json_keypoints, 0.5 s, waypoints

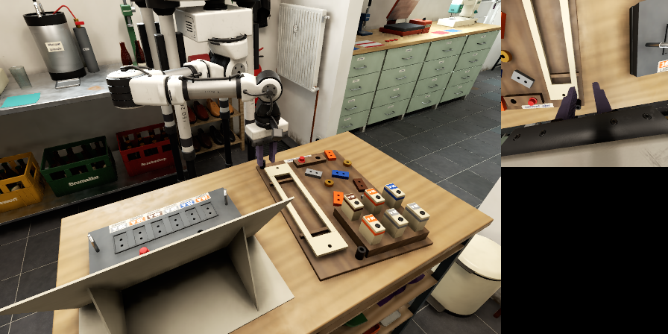R 553 -47 118, 0 0 -100, -6 -100 0, 30. Base. Camera 1094 -418 579, -69 41 -60, 51 86 -1
{"arm": {"points": [553.5, -46.8, 237.6, 555.0, -21.9, 117.5, 551.7, -72.1, 117.6]}, "base": [0.0, 0.0, 0.000]}

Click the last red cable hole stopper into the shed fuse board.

{"arm": {"points": [521.5, 111.0, 214.5, 522.9, 136.8, 94.7, 520.0, 86.5, 94.4]}, "base": [-0.1, -0.1, 0.000]}
